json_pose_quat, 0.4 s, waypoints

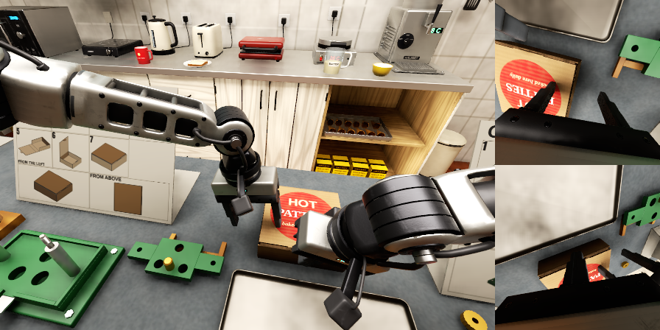R 344 -68 70, 30 27 -92, 4 95 29, 0. L 429 23 55, 1 -20 -98, 10 98 -20, 80. Base. Camera 126 9 428, 79 8 -61, 10 -99 0
{"right": {"position": [0.344, -0.068, 0.070], "rotation": [0.144, 0.043, 0.978, 0.144], "gripper": 0.000}, "left": {"position": [0.429, 0.023, 0.055], "rotation": [0.009, 0.048, 0.994, -0.100], "gripper": 0.080}, "base": [0.000, 0.000, 0.000]}

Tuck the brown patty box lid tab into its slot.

{"right": {"position": [0.331, -0.129, 0.119], "rotation": [0.054, 0.063, 0.991, 0.103], "gripper": 0.049}, "left": {"position": [0.428, 0.022, 0.040], "rotation": [0.008, 0.048, 0.994, -0.097]}}
